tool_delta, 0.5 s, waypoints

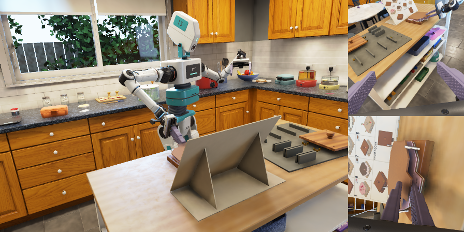R 14 474 1139, 44 41 -80, -20 91 36, 18. L 510 222 1886, -25 50 -83, -95 3 31, 128. Base. Camera 535, -2 28 96, 100 6 0

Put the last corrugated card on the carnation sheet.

R500502501499500500497 L500500500 B500500500
